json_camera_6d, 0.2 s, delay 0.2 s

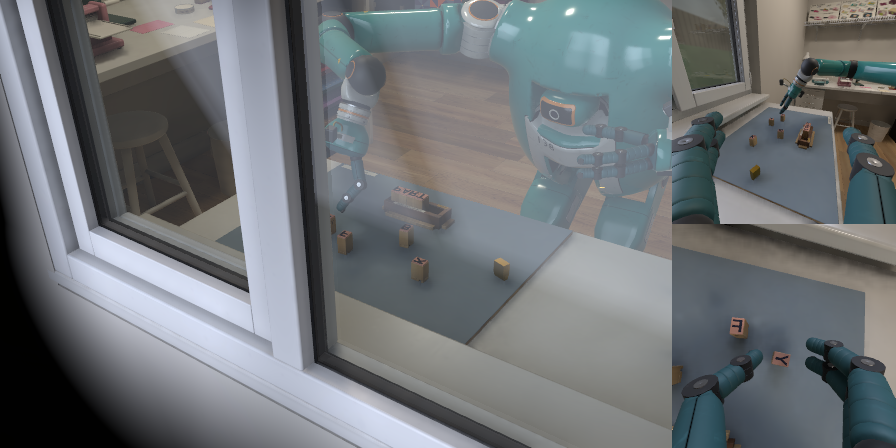R -17 -49 1428, -30 94 13, -89 -33 32, 47, tips 0 -32 146, 12 32 147, -12 31 147. L 403 -121 1223, -94 -6 33, 32 -47 82, 126, tips 0 75 145, 12 -74 147, -12 -74 147. Camera 1521, -5 -86 -50
{"right": {"position": [-0.017, -0.049, 1.428], "rotation": [-0.343, 0.021, -0.939, -0.889, -0.330, 0.318], "gripper": 0.047, "thumb": [0.000, -0.032, 0.146], "index": [0.012, 0.032, 0.147], "middle": [-0.012, 0.031, 0.147]}, "left": {"position": [0.403, -0.121, 1.223], "rotation": [-0.109, -0.879, -0.465, 0.320, -0.474, 0.820], "gripper": 0.126, "thumb": [0.000, 0.075, 0.145], "index": [0.012, -0.074, 0.147], "middle": [-0.012, -0.074, 0.147]}}

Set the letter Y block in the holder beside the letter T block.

{"right": {"position": [-0.016, -0.018, 1.446], "rotation": [-0.343, 0.021, -0.939, -0.889, -0.330, 0.317], "gripper": 0.021, "thumb": [0.000, -0.019, 0.145], "index": [0.012, 0.020, 0.146], "middle": [-0.012, 0.020, 0.147]}, "left": {"position": [0.403, -0.121, 1.223], "rotation": [-0.109, -0.878, -0.465, 0.320, -0.474, 0.820], "gripper": 0.126, "thumb": [0.000, 0.075, 0.145], "index": [0.012, -0.074, 0.147], "middle": [-0.012, -0.074, 0.147]}}
